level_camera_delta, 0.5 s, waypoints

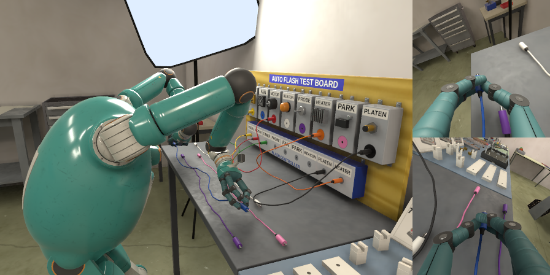R 105 409 788, 32 53 -79, -76 -36 -55, 0, tips 0 -9 144, 12 -1 143, -12 15 147. L -158 399 1411, -34 53 78, 92 36 16, 0, tips 0 8 144, 12 1 143, -12 -15 147. Base. Camera 462, 0 25 97, 100 2 0

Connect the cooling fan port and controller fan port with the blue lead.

R543477644499443499500t500510496i500498499m500485494 L627400456500563500500t500491496i500503498m500515494 B500500500
